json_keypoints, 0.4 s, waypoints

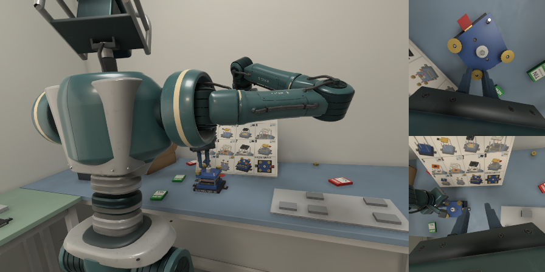R 422 -259 306, 46 11 -88, 21 -98 -1, 36. L 451 -63 93, -2 -1 -100, -69 73 1, 23. Base. Camera -408 -415 419, 91 36 -20, 35 -93 -8
{"right": {"points": [366.7, -271.7, 411.8, 415.8, -231.3, 306.3, 427.4, -285.8, 305.6]}, "left": {"points": [453.7, -62.0, 212.9, 436.1, -47.1, 93.1, 465.8, -78.5, 92.7]}, "base": [0.0, 0.0, 0.000]}

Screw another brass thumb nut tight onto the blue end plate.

{"right": {"points": [366.1, -271.3, 411.9, 415.2, -230.9, 306.4, 426.8, -285.4, 305.6]}, "left": {"points": [454.6, -61.7, 214.9, 453.9, -44.8, 94.8, 449.8, -79.8, 95.1]}, "base": [0.1, -0.1, 0.000]}
